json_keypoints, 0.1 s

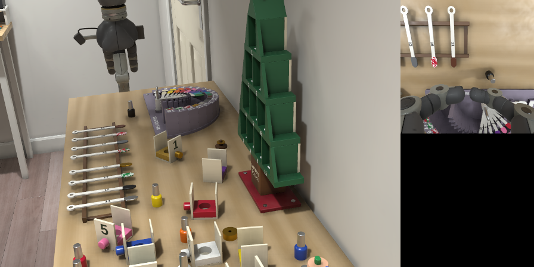R 672 87 104, 1 0 -100, 57 82 0, 6, tips 0 -16 158, 30 124 157, 0 14 160, -30 124 157. Camera -6 -944 513, 61 68 -41, 72 -69 -6
{"arm": {"points": [670.9, 86.8, 223.6, 664.5, 76.0, 103.5, 679.3, 97.5, 103.6], "thumb": [0.0, -15.8, 158.3], "index": [30.3, 124.2, 157.0], "middle": [0.0, 13.6, 160.5], "ring": [-30.3, 124.2, 157.5]}}

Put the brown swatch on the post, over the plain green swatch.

{"arm": {"points": [613.0, 100.6, 215.5, 605.8, 89.5, 95.5, 620.1, 111.5, 95.4], "thumb": [0.0, -16.7, 158.3], "index": [30.3, 123.9, 157.5], "middle": [0.0, 14.3, 160.4], "ring": [-30.3, 124.3, 157.3]}}
